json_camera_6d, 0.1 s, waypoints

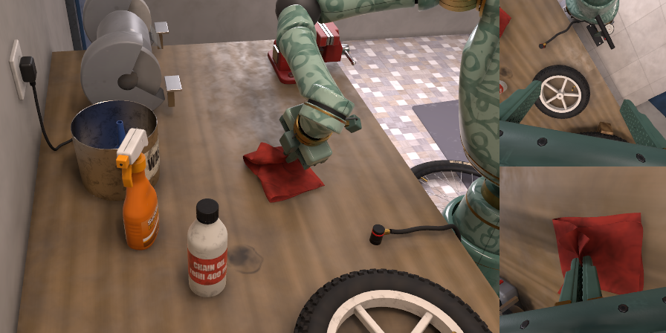R 83 -24 1074, -22 34 91, 42 88 -23, 3. L 415 -123 633, -5 76 64, 84 38 -38, 110. Camera 723, 5 -76 -64
{"right": {"position": [0.083, -0.024, 1.074], "rotation": [0.882, -0.331, 0.336, 0.418, 0.879, -0.229], "gripper": 0.003}, "left": {"position": [0.415, -0.123, 0.633], "rotation": [0.537, -0.522, 0.663, 0.842, 0.379, -0.384], "gripper": 0.110}}

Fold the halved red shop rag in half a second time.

{"right": {"position": [0.089, -0.011, 1.070], "rotation": [0.876, -0.343, 0.340, 0.429, 0.875, -0.223], "gripper": 0.004}, "left": {"position": [0.415, -0.123, 0.633], "rotation": [0.537, -0.522, 0.663, 0.842, 0.380, -0.383], "gripper": 0.110}}
